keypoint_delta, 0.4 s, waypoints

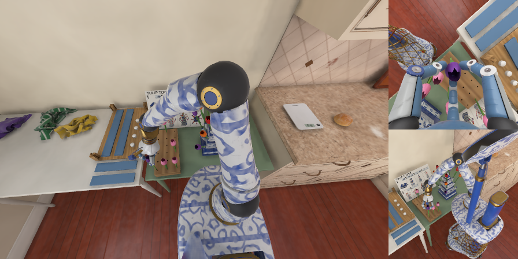R -226 620 248, -24 95 -19, -44 7 89, 29, tips 0 -23 146, 19 11 146, -20 11 146. Base. Camera 866, 0 82 57, 100 0 0

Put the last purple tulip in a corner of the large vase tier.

R543378482479504532490495504t500507497i491495496m510494495 B500500500
